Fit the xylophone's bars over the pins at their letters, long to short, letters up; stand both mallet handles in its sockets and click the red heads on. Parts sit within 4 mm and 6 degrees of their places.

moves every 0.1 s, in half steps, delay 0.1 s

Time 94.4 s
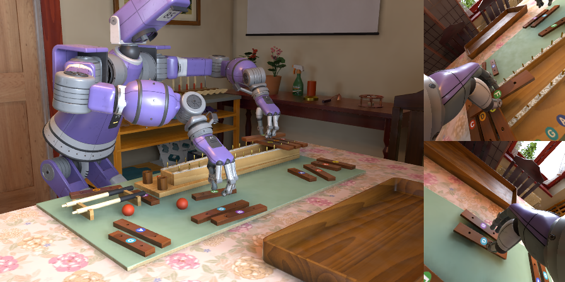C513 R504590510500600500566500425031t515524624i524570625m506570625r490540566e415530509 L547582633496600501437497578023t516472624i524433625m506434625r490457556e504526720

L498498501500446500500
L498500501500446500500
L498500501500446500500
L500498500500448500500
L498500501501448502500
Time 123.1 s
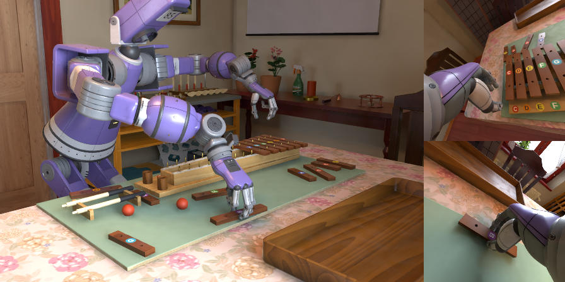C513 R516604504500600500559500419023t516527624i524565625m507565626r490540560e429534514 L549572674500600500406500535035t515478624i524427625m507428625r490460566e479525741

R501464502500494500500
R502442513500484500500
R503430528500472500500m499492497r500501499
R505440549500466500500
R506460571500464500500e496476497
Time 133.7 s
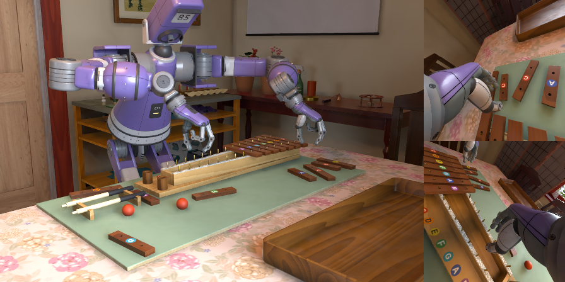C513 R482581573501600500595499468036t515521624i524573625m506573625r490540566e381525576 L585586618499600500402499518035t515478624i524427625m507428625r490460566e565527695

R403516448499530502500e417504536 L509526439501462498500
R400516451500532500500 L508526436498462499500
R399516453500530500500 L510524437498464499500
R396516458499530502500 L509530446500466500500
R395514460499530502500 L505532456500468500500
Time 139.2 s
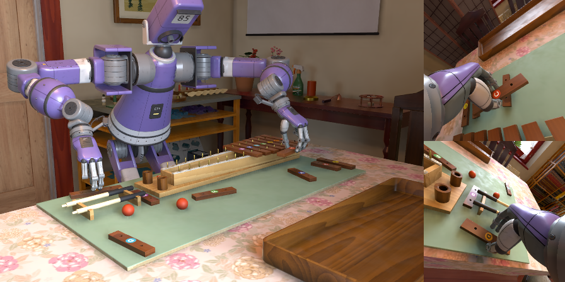C513 R414600545500600500547500412036t515521624i524573625m506573625r490540566e342528606 L564585599500600500427500568023t515472624i524433625m506434625r490457556e565526690

L461496505500538500500
L461496505500536500500
L461494505500536500500
L463494505502536501500e502488516
L462494504500538500500
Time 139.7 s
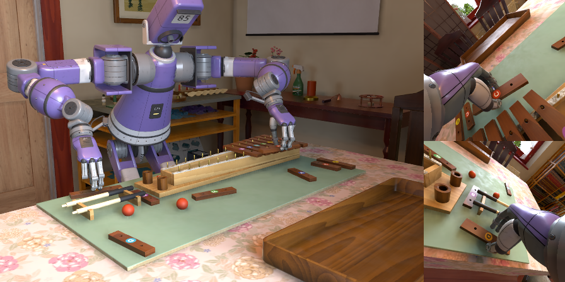C513 R414600545500600500547500412036t515521624i524573625m506573625r490540566e342527605 L554584601500600500455500589023t515472624i524433625m506434625r490457556e565525695

L463496505499536502500
L462498506501536503500
L462494506500538500500
L461494505500538500500
L461496505500536500500
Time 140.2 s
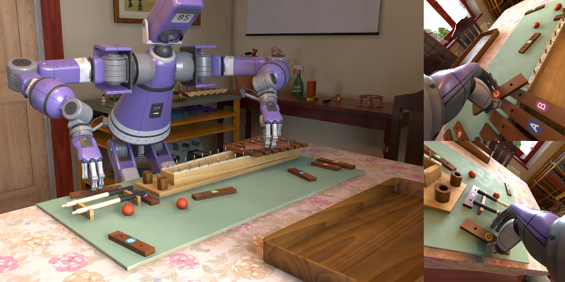C513 R414600545500600500547500412036t515521624i524573625m506573625r490540566e342527605 L543583602501600500490500599023t515472624i524433625m506434625r490457556e565525697

L463496505500536500500
L462494504501536503500
L462494504501538503500
L462496504500538500500e499492490
L462496506500538500500
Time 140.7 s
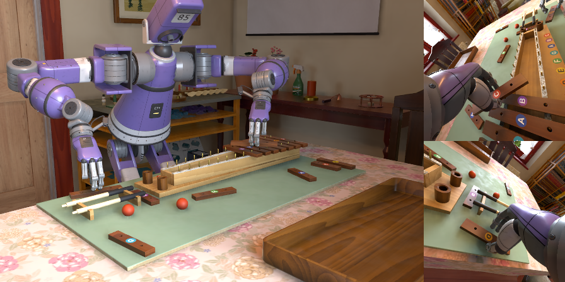C513 R414600545500600500547500412036t515521624i524573625m506573625r490540566e342527605 L533582603500600500524500597023t515472624i524433625m506434625r490457556e565524696

L461494505500536500500
L461494505500536500500
L462496506500536500500
L463498505500536500500
L469506504502536501500
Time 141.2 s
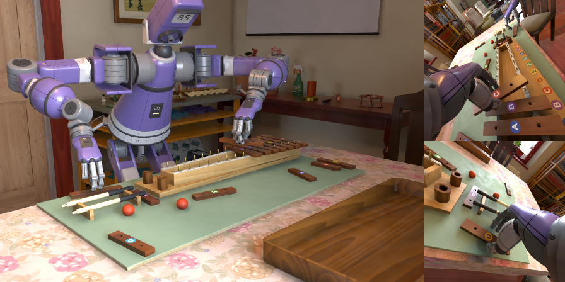C513 R414600545500600500547500412036t515521624i524573625m506573625r490540566e342527605 L522580605500600500555500583023t515472624i524433625m506434625r490457556e565525692

L476514504502532501500
L487520501500522500500
L494520501500514500500
L500512500
hold
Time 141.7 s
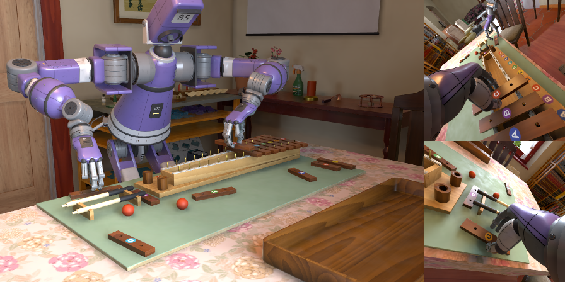C513 R414600545500600500547500412036t515521624i524573625m506573625r490540566e342527605 L518584606500600500572500569023t515472624i524433625m506434625r490457556e564528688

hold
L500500500500500500500
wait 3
L500502500500502500500
L502504501500504500500
L502506501500504500500
L502508501e500496500
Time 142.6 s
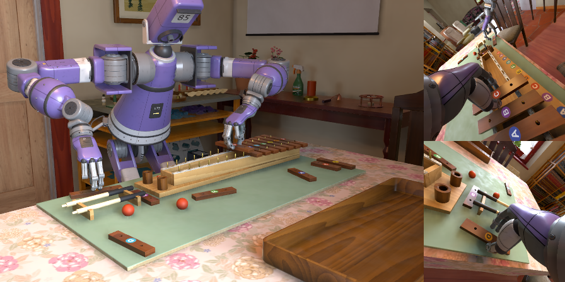C513 R414600545500600500547500412036t515521624i524573625m506573625r490540566e342527605 L518585606500600500574500567023t515472624i524433625m506434625r490457556e564529688

L500510500i499506498
L500510500
L500510500
hold
L500502500
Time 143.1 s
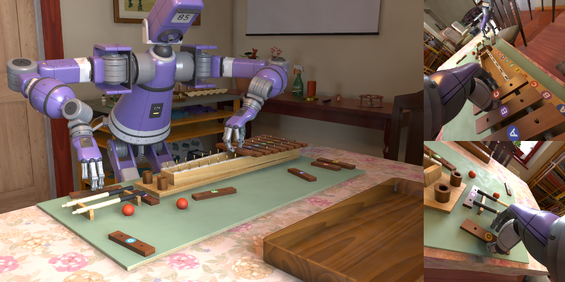C513 R414600545500600500547500412036t515521624i524573625m506573625r490540566e342527605 L518588606500600500574500567023t515472624i524434625m506434625r490457556e564529688

hold
hold
Lt501492498i499504499m500504499
L500502500t500497500i500501500m500502500
Lt500501500i500499500m500499500
Lt500501500i500499500m500499500
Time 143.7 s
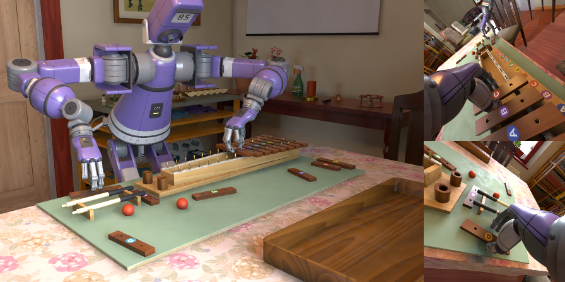C513 R414600545500600500547500412036t515521624i524573625m506573625r490540566e342527605 L518588606500600500574500567025t515473624i524433625m506433626r490457556e564529688

Lt500502500i500498500m500498500
Lt500503500i500498500m500498500
Lt500504500i500498500m500498499
Lt500505500
R500502500 Li500501500
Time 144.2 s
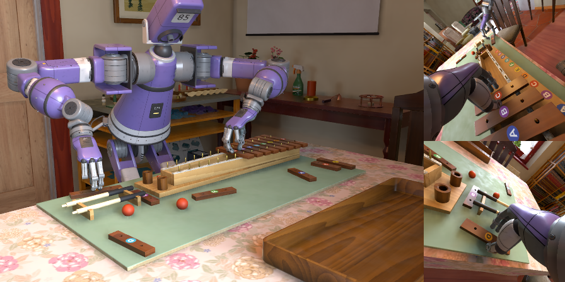C513 R414600545500600500547500412036t515521624i524573625m506573625r490540566e342527605 L518588606500600500574500567029t515474624i524430625m506430625r490457556e564529688

R503510499 Lt500505500
R504518498 Lt500506501
R504518498
R500514500t500504500i499498500m500497500 Lt500506501
R500510500t500506500i499496500m500495500 Lt500506501
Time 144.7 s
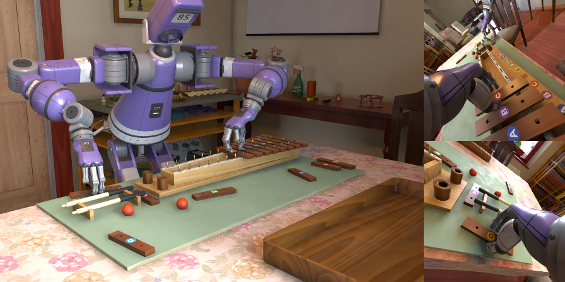C513 R414604545500600500547500412035t515522624i524572625m506572625r490540566e343527604 L518588606500600500574500567029t515475624i524431625m506430625r490457556e564529688

Ri500496500m500495500 Lt500507501
Rt500505500i500496500m500495500
Rt500504500i500496500m500495500
Rt500499500i500496500m501500500 Lt500508501
Rt500502499i500501500m500499499
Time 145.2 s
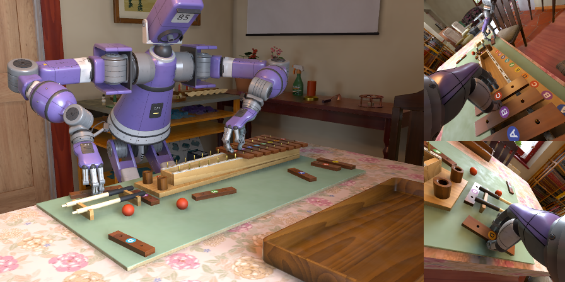C513 R414604545500600500547500412025t515526625i524567625m506566626r490540566e343528604 L518588606500600500574500567029t515475624i524431625m506430625r490457556e564529688

Rt500508498i500499499m500497498r500500499
Rt501512497i499497499m500494498r500500497 Lt500509502
Rt501513497i499495499m500493498
Rr500500497
Rt500511497r500500497
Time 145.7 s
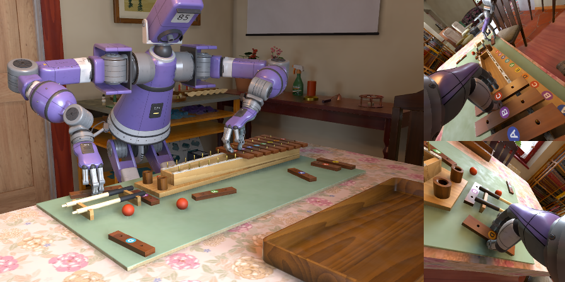C513 R414604545500600500547500412023t516528624i523567625m506566625r490540563e343528604 L518588605500600500574500567030t515475624i524431625m506430625r490457556e564529688

Rr500500497 Lt500510501
Rr500500497
R500496500 L502500504t499511500i500498499m500499500
R500482500r500501497 L502486504t499512500i500498500
R503464502500494500500 L503470502500496500500
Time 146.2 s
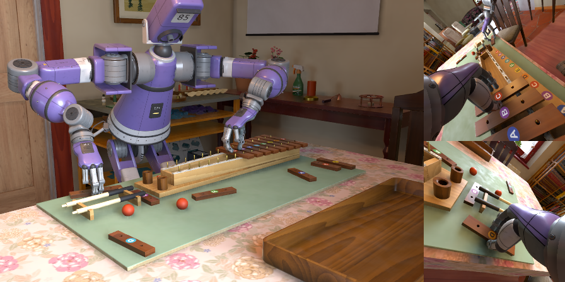C513 R414603544500600500547500412023t516528624i523567625m506566625r490541558e343527604 L518587606500600500574500567037t514481625i524430625m506429625r490457556e564528688

R512444508500482500500 L507460500500482500500t500502500m500499500r500501503
R521432511500472500500i500495499r500501499 L510462499500470500500t501494500i500499500r500501505
R541440522500466500500 L520472499500466500500m500499500r500501505
R560454532500462500500 L533482498500464500500t501495500r500501506
R572472540500462500500r500501499 L541494496500462500500i500499500r500501505e504486524
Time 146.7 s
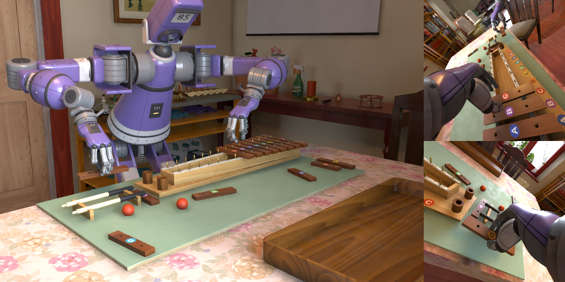C513 R423588549500600500568500427023t515528624i524567625m506566625r490542556e343526605 L523578605500600500555500584037t515480625i524428625m506428625r490459562e565524693

R575484542500464500500 L541502496500462500500
R577488543501464498500 L541506496500462500500
R575488542501464498500e537496458 L540508497500462500500r500500501
R575490542500462500500e540494457 L542510499500462500500
R576490540500462500500e547494454 L541508496498464499500
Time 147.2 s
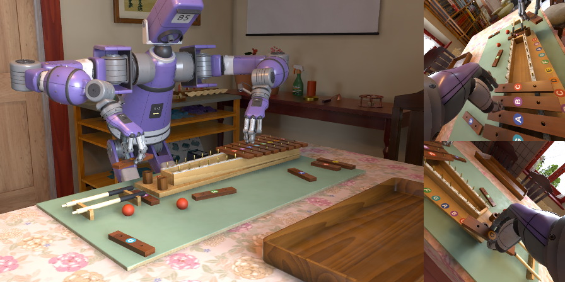C513 R443584561500600499589500455023t515528624i524567625m506566625r490543556e351526595 L534580605500600500521500598036t515479625i524428625m506428625r490460566e565522698

R575490542503464499500 L541510496500464500500
R577488543501464498500 L543508497500462500500
R577490543500464500500 L543508497501462498500
R575490542500464500500 L540508497501462498500
R577490543500462500500 L542510499500462500500
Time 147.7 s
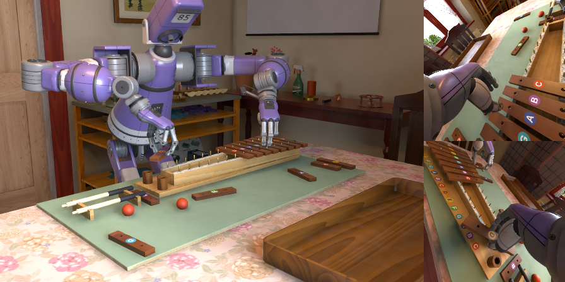C513 R464581573500600500599500487023t515528624i524567625m506566625r490543556e367526582 L545582604500600500486499599036t515479625i524428625m506428625r490460566e565524699

R578488542501462498500e577492462 L542510499498462499500
R575488542501464498500e574490467 L540508500498462499500
R575488542500464500500e579494471 L540508500500462500500
R577490543500462500500e589498474 L541508503500462500500
R578488542501462498500 L543508504500462500500
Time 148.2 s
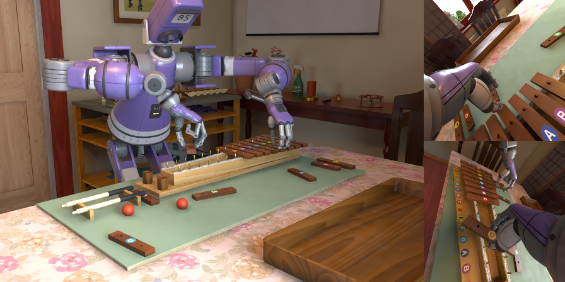C513 R485578584500600500597500523023t515528624i524567625m506566625r490543556e389524574 L557584604500600500452500588036t515479625i524428625m506428625r490460566e565525698

R575490542501464498500 L542510506501464498500
R574490544498464499500 L540508505501464498500
R575490542498464499500 L539508506500462500500
R575494542500464500500e596504503 L541510507500462500500e499498487
R559516534500468500500e581512508 L539510509500464500500
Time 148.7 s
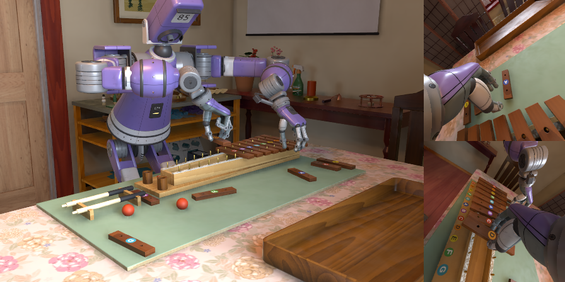C513 R506576596500600500584500555023t515528624i524567625m506566625r490543556e414526572 L568587605500600500424500566036t515479625i524428625m506428625r490460566e565526695

R544534524501470498500e563524510 L541508510501462498500
R525540514501480498500e538528508 L540508512501462498500
R509534504498488499500 L538508511500464500500
R500522500498494499500 L539510514500464500500
L539508514500462500500
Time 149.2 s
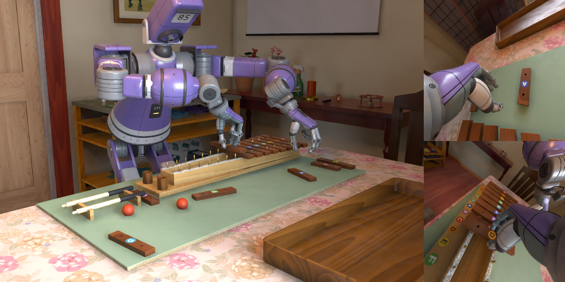C513 R512584599500600500573500569023t515528624i524567625m506566625r490543556e424531574 L579589609500600500407500536036t515479625i524428625m506428625r490460566e565527692

L538508515501462498500
L537508517501462498500
L538510518500462500500
R500500500 L537508517500464500500
L538508518500462500500e497500483
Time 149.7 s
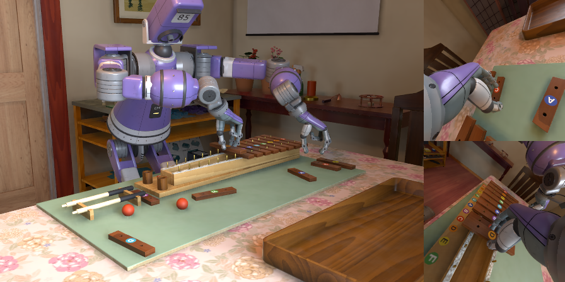C513 R512584599501600500573500568023t515528624i524567625m506566625r490543556e423531574 L590592613500600500400500500036t515479625i524427625m506428625r490460566e564529688

L537508517501462498500
L537508517501464498500
L537510517500464500500
L537508517500464500500
L538508518500462500500
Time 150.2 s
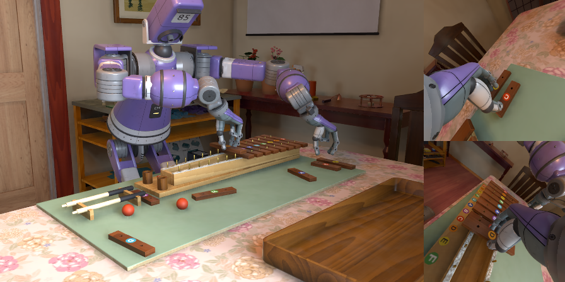C513 R512585599500600500573500568023t515528624i524567625m506566625r490543556e423531574 L600594618500600500406500465036t515479625i524427625m506428625r490460566e563531682

L538508518500462500500
L536510519501462498500
L529516514501466498500
L522520510501470498500
L514520507500476500500
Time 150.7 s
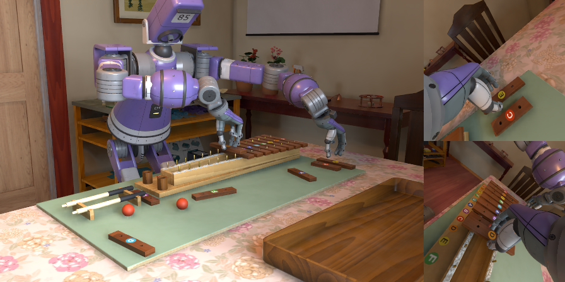C513 R512585599500600500573500568023t515528624i524567625m506566625r490543556e423531574 L608598622500600500423500436036t515479625i524427625m506428625r490460566e559534674

L505516503500484500500
hold
L500502500
hold
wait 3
R496502499500498500500
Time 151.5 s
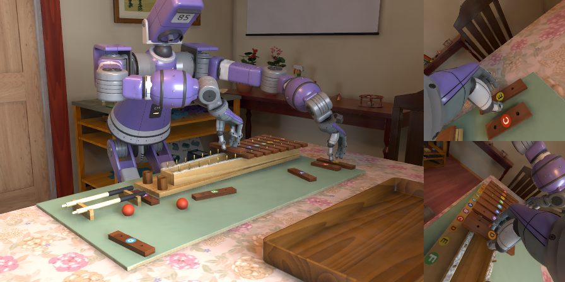C513 R512585599500600500573500568023t515528624i524567625m506566625r490543556e423531574 L609600623500600500428500431036t515479625i524427625m506428625r490460566e558536671

R496506499t501510498i499494499
R498510499
R500512500
R500512500
R500510500
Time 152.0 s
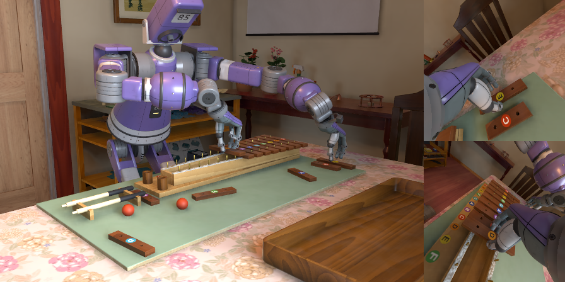C513 R511587599500600500572500569023t516527624i524566625m506566625r490543556e423533574 L609600623500600500428500431036t515479625i524427625m506428625r490460566e558536671

hold
hold
hold
R500500500t500508499i500497499m500496499
R500502500t500502500i500499500m500499500
Rt500499500i500501500m500501500
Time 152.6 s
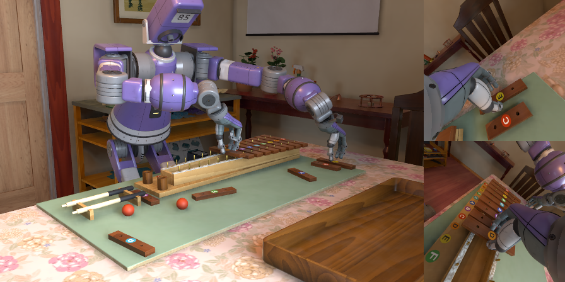C513 R511588599500600500572500569024t515527625i524566625m506566626r490543556e423533574 L609600623500600500428500431036t515479625i524427625m506428625r490460566e558536671

Rt500499500i500502500m500501500
Rt500498500i500502500m500502500
Rt500498500i500503500m500503500
Rt500497500i500503500m500504500
Ri500503500
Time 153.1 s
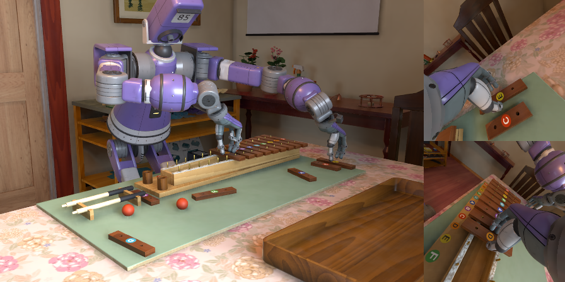C513 R511588599500600500572500569029t515524625i524569625m506568626r490543556e423534574 L609600623500600500428500431036t515479625i524427625m506428625r490460566e558536671

hold
Ri500503500m500502500 L499508497
Rm500502500 L498518499e497502493
L498520499
L500516500t500498500i500501500m500501500
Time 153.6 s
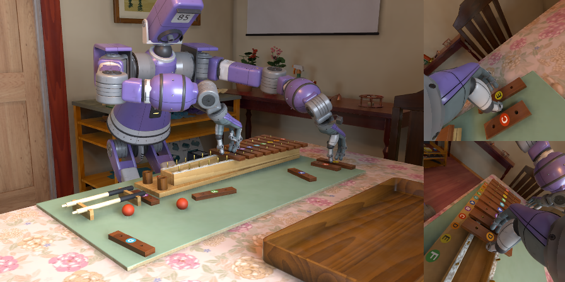C513 R511588599501600500572500569033t515522625i524570625m506571625r490543556e423533574 L609602622500600500428500431036t515479625i524427625m506428625r490460566e558536670

L500512500t500494500i500504500m500504500
Ri500503501
Lt500495500i500504500m500504500
Lt500495500i500504500m500504500
Lt500498500i500504500m500504500
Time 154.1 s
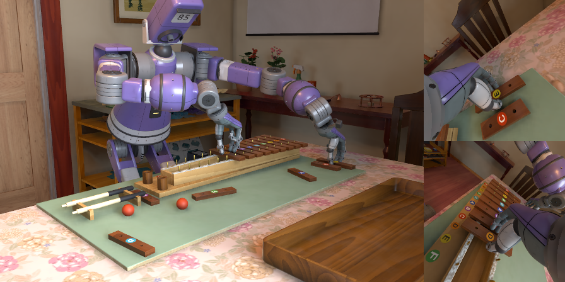C513 R511588599501600500572500569033t515522625i523570625m506571625r490543556e423533574 L609604622500600500428500431026t515473625i524432625m506432625r490460566e557537670

Ri500504500m500500501 Lt500497499i499500500m500501500
Rm500499500 Lt501492498i499501499m500502499r500500498
Lt501488497i499503499m500503498r500500497
Ri501504501 Lt501488497i500505499m500505498r500500497
Li500506499m500506498r500500497
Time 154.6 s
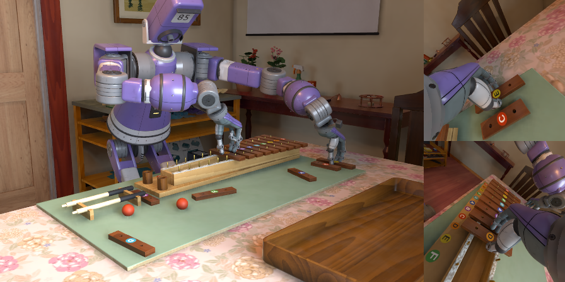C513 R511588599501600500572500569033t515522625i523571625m506570625r490543556e423533574 L609604622500600500428500431024t515471624i523432625m506432625r490459563e557537670

Lr500500497
Lr500500497
Ri501505501 Lr500500497
Rt500499499m500502500r500500501
R499488502i501506501r500498505 L500488500500502500500r500499497
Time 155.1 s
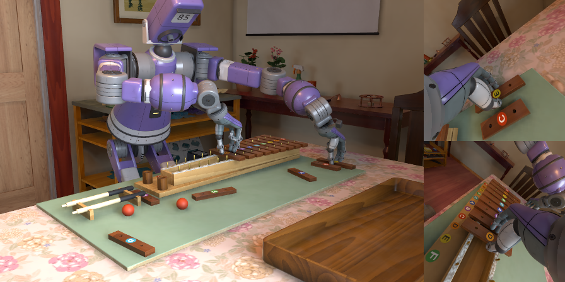C513 R511588599501600500572500569033t515522625i524571625m506571625r490543556e423533574 L609604622500600500428500431023t515471624i524432625m507433625r490459559e557537670

R499470502499504502500t500499500i501507501r500497506 L500472500500506500500
R498458496500516500500i500502500r500498506 L497462498498516499500
R492456490500528500500i499497499r500500505 L490458493500526500500r500499499
R485460478500534500500i499496499r500500504e462462492 L481460485500534500500
R479472467502538501500 L472470477500538500500
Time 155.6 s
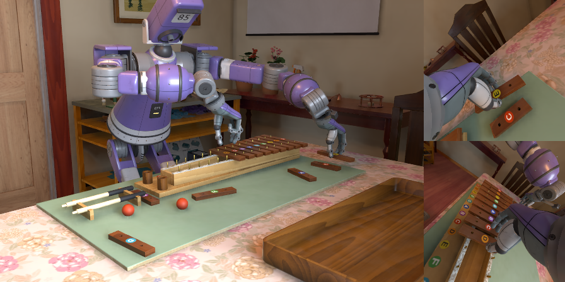C513 R510578597500600500583500555037t515521625i524574625m506572625r490540565e418526572 L607595621500600500416500445023t515471624i524432625m507433625r490458556e561532677

R474484459502538501500 L466482471500538500500
R471490457500538500500 L463490466500538500500e504486512
R469494456500540500500 L461494465500538500500e503486507
R469496456500540500500 L460494466500536500500
R469496456500538500500 L461494468501536503500
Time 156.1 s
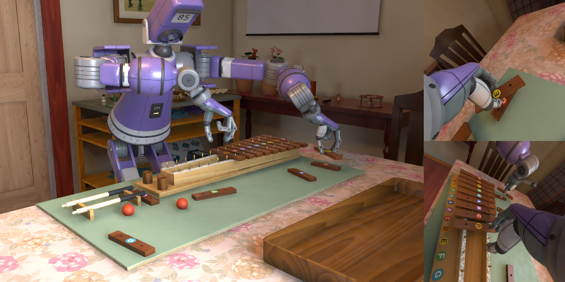C513 R502575585500600500598500521036t515521625i523573625m506572625r490540566e405522572 L597592612501600500402501478023t515471624i524432625m507433625r490458556e562529680

R471496457500538500500 L461494468499538502500
R471496457500538500500 L461494468500538500500
R471496457499538502500 L463494469500536500500
R470498459499538502500e471486505 L463494466499536502500
R471496457500538500500 L461494468500538500500
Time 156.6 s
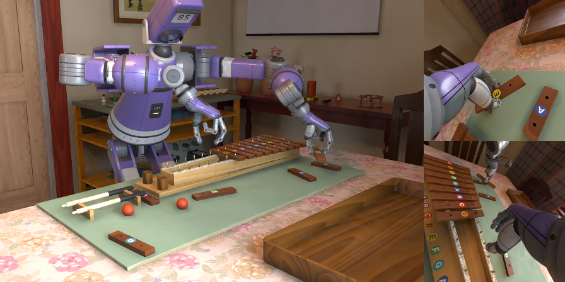C513 R494574574500600500599500485036t515521625i523573625m506572625r490540566e395519573 L586590603500600500401500513023t515471624i524432625m507433625r490458556e562528681

R471494457500538500500 L460492469500538500500
R469498456500540500500 L458494470500538500500
R471496457500538500500 L458494473499536502500e501492503
R471496457500538500500 L457494474499536502500e501490503
R471496460500536500500 L456494476500536500500e500494500
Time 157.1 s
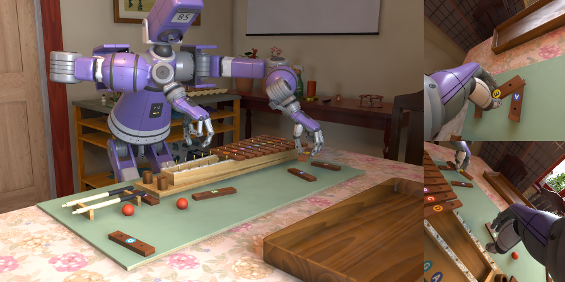C513 R486573562500600500587500451036t515521625i523573625m506572625r490540566e389518574 L575588595500600500411500547023t515471624i524432625m507433625r490458556e562527681

R474498464499534502500 L455494478500538500500e500496500
R481498471499524502500 L455492480499536502500
R487498480500518500500 L454492482499538502500
R492498490500510500500 L453494484500538500500
L451494487500536500500
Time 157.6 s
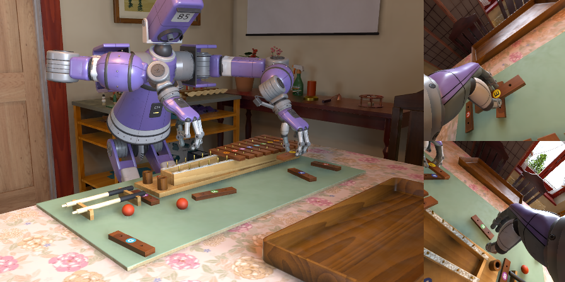C513 R481572555500600501575500434036t515521625i523573625m506572625r490540566e387518574 L563587590500600500433500574023t515471624i524432625m507433625r490458556e562526681

L450494489500536500500
L452494490499536502500
L449494493499538502500e502492504
L450492496500538500500e502490504
R500500500 L449492498500538500500e500494500
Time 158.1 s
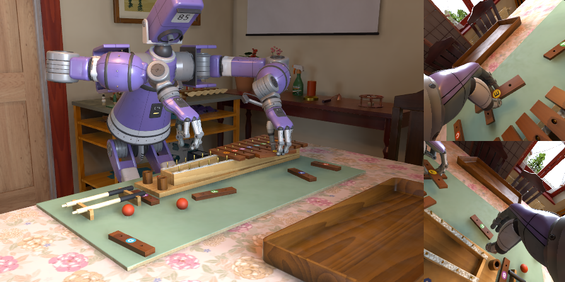C513 R481572555500600500575500434036t515521625i523573625m506572625r490540566e387519574 L549585587500600500463500593023t515471624i524432625m507433625r490458556e563525682

L449492498500538500500e501494503
L450496503500536500500
L450494503502536501500
L451492506501536503500
L450494508499536502500
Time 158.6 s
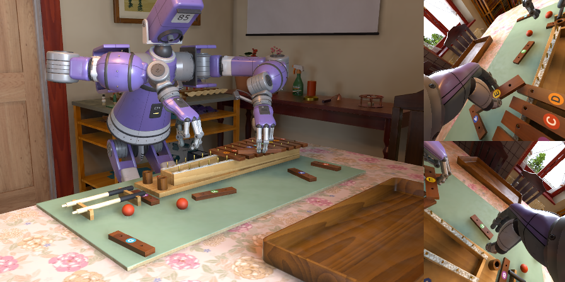C513 R481572555500600500575500434036t515521625i523573625m506572625r490540566e387518574 L535583588500600500497500600023t515471624i524432625m507433625r490458556e563524681

L451496509500536500500
L451494506500538500500
L451494506500538500500e496492488
L450494508500538500500
L448494509500538500500
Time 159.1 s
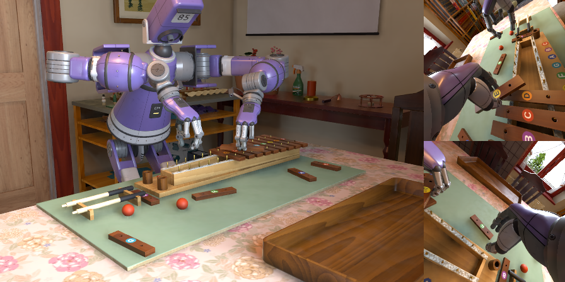C513 R481572555500600500575500434036t515521625i523573625m506572625r490540566e387518574 L521581590501600499532500595023t515471624i524432625m507433625r490458556e562523679

L448494509502536501500
L452494507502536501500
L452494507499538502500
L455502506499536502500
L462510506500532500500t500490497m499506498r500499500
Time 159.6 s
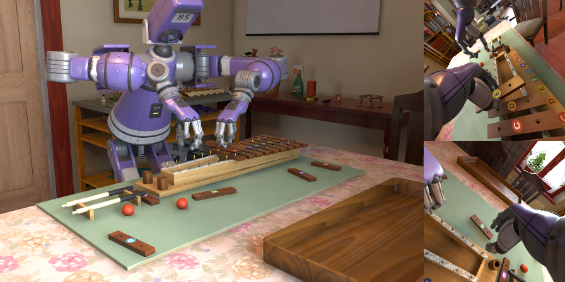C513 R481572555500600500575500434036t515521625i523573625m506572625r490540566e387518574 L508580592500600499563501578023t515471624i524432625m507433625r490458556e560525675

L475518505500524500500
L489522502500516500500
L497516501e497504493
L500506500502502501500
L501500498
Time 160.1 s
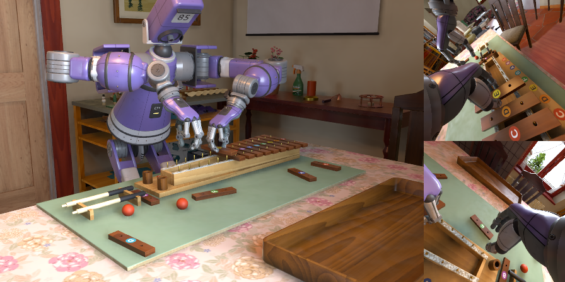C513 R481572555500600500575500434036t515521625i523573625m506572625r490540566e387519574 L505584593500600500573500569023t515471624i524433625m506433625r490457556e559528672

L500500500500500500500
hold
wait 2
L500502500
L502504501500502500500
L503506502
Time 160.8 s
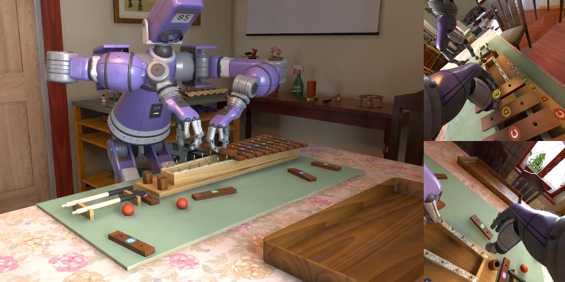C513 R481572555500600500575500434036t515521625i523573625m506572625r490540566e387519574 L505585593500600500573500569023t515471624i524433625m506433625r490457556e559528672

L502508501500502500500
L500510500
L500510500
L500510500
hold
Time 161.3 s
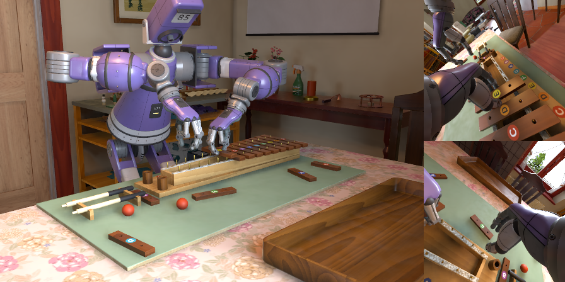C513 R481572555500600500575500434036t515521625i523573625m506572625r490540566e387519574 L505587593500600500574500568023t515471624i524433625m506433625r490457556e559529672

L500502500
L500500500
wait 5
L500502500t500494499i500503499m500503499
Lt500499500i500501500m500501500
Lt500501500i500499500m500499500
Lt500502500i500498500m500498500
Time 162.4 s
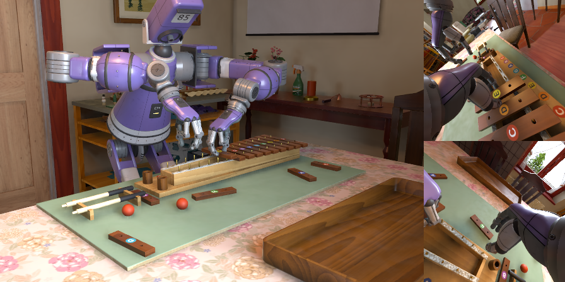C513 R481572555500600500575500434036t515521625i523573625m506572625r490540566e387519574 L505587593500600500574500568025t515472624i524432625m506432625r490457556e559530672

Lt500502500i500498500m500498500
Lt500503500i500498500m500498500
L500502500t500504500i500498500
Lt500504500i500499500
Li500501500m500501500
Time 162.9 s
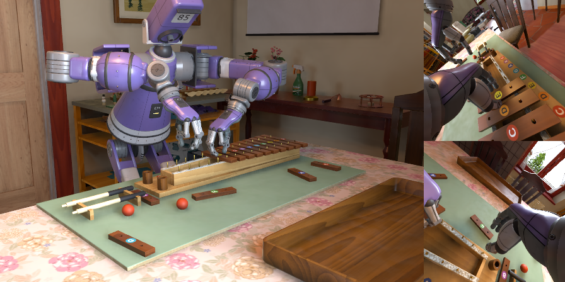C513 R481572555500600500575500434036t515521625i523573625m506572625r490540566e387519574 L505588593500600500574500568030t515474624i524429625m506429625r490457556e559530672

L500492500t500505501i500499500m500499500
L500474500500498500500i500499500
L503460499500488500500t500503500r500501503
L509456501500476500500t500501500r500501505
R505508496500502500500 L519462500500468500500r500501505
